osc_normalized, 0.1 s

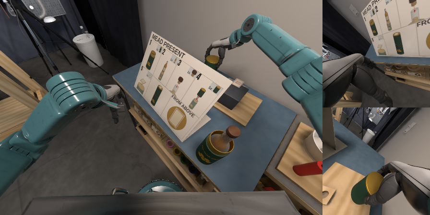R 721 -289 131, 0 0 -100, 90 44 0, 69, tips 15 7 125, 21 90 126, 4 91 125. L 433 159 124, 0 0 -100, -100 0 0, 96, tips 15 12 123, 21 -106 124, 4 -106 125. Base. Camera 162 -1 499, 58 -1 -81, -2 -100 0

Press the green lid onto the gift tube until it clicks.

[-0.037, 0.005, 0.059, 0.000, -0.001, 0.019, -0.12, 0.000, 0.000, 0.000, 0.000, 0.000, 0.000, 0.000, 0.000, 0.000, 0.000, 0.000, 0.000, 0.000, 0.000, 0.000, -1.00, 0.000, 0.000, 0.000, 0.000, 0.000, 0.000, 0.000, 0.000, 0.000, 0.000, 0.000, 0.000]
